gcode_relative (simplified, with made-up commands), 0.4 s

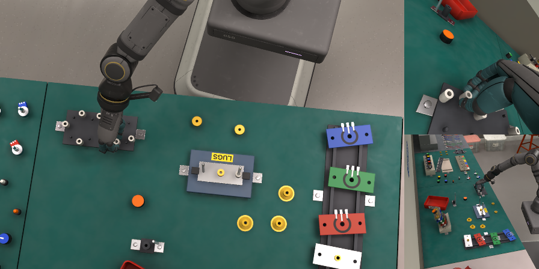R 499 -213 20, 8 6 -100, 98 -17 7, 9, tips 13 29 104, 18 51 105, 3 51 105. Base. Camera 703 50 1344, -20 -6 -98, -27 96 -1

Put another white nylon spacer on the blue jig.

G91 G1 X0.1 Y5.3 Z23.8 A0.0 B0.0 C1.5 S0.0
M100 (thumb) 1.0 4.5 -1.0
M100 (index) -0.5 -3.7 -0.9
M100 (middle) 0.0 -2.5 -0.2
